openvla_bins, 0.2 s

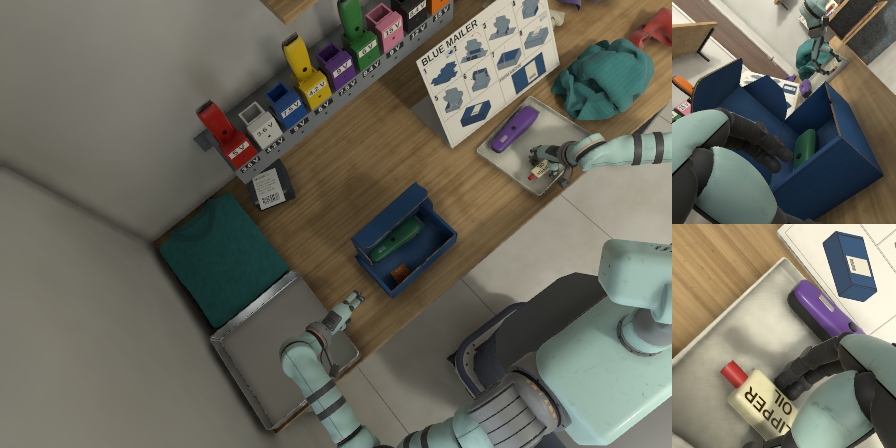R 574 -156 1292, 25 39 89, -60 -66 45, 46, tips 13 10 105, 17 69 105, 4 68 105. L 45 212 1158, 43 -3 90, -46 86 24, 53, tips 13 -6 105, 18 -72 106, 4 -72 105. Base. Camera 1268, -19 -34 -92

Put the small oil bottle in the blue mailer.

128 127 128 127 128 129 127 128 132 128 128 124 128 128 124 128 128 128 128 128 128 128 168 128 128 128 128 128 128 128 128 128 128 128 128
